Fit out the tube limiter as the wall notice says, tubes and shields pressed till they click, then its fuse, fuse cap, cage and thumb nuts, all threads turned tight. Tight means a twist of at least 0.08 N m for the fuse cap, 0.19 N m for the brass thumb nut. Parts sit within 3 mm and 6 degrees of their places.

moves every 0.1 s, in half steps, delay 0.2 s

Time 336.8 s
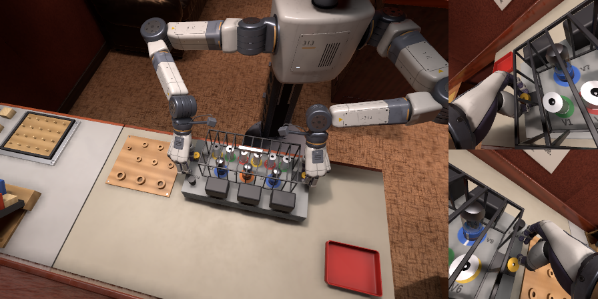C562 R457692342509600497469500405031t509526623i524573626m506572625r490540566l479539560e431636445 L560691328504600502500498600019t515470625i524436625m506435624r490457556l478458551e640622350

R514500520t505497501 L503504499500540500500
R517502513t506497501 L501504498500532500500e528496506
R514500507t507497501 L501504498500518500500
Rt508497501
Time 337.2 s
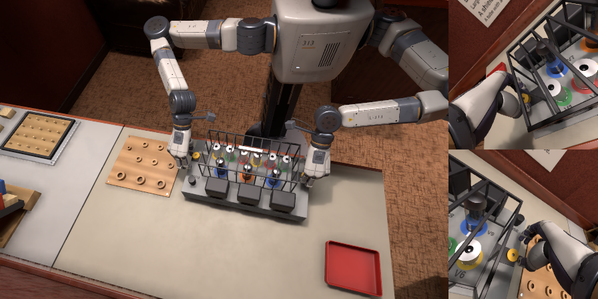C562 R458692346509600497469500405034t510523624i524573626m506572625r490540566l479539560e432637449 L560691328504600501526498597019t515469625i524436625m506435624r490457556l478458551e646622352

Rt508499500 L501504498
Rt508500500
Rt507502500
hold
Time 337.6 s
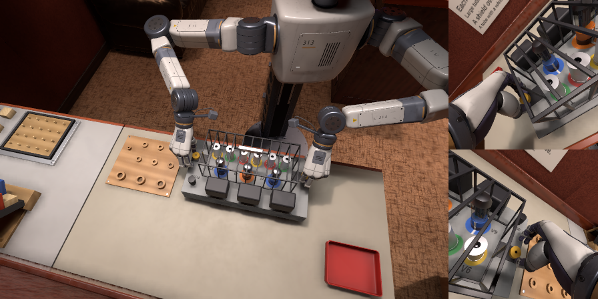C562 R459692347509600497469500405039t513518624i524573626m506572625r490540566l479539560e432637449 L560691328504600501531498595019t515469625i524436625m506435624r490457556l478458551e647621352

Rt506504500
Rt505505500
Rt505506500
L501500498
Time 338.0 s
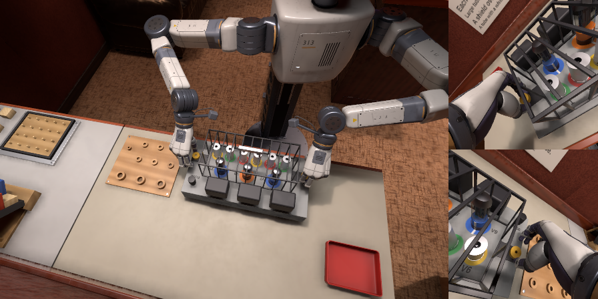C562 R459692347509600497469500405040t515517625i524573626m506572625r490540566l479539560e432637449 L560691328504600501531498595019t515469625i524436625m506435624r490457556l478458551e647621352

Rt505507499
Rt505507499
Rt505508499
L501502498t500491498i499503500m500504499
R504500495t505509499 Lt500496499i500501500m500502500
Lt500501500i500499500m500499500
Rt504510499 Lt500503500i500497500m500497500
Lt500505500i500495500m500495500
Lt500509500i500492500m500492500r500502504l501502502
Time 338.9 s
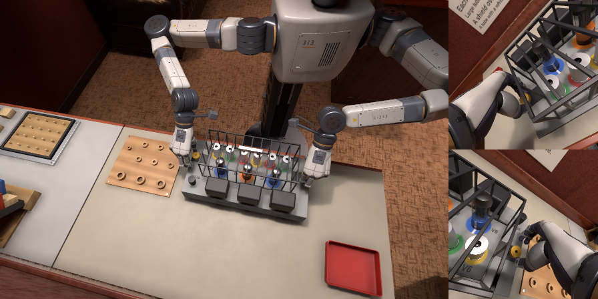C562 R459692347509600497469500405039t515519625i524573626m506572625r490540566l479539560e432637449 L560691328504600501531498595022t515471625i524434625m506433625r490457556l478458551e647621352

Rt505510498 Lt500507500i500495500m500496500l500501503
Rt505511498 Lt500503500m500499500r500502507l501502506
R502500494 Ll500501504
L499500496500486500500r500500504l500500502
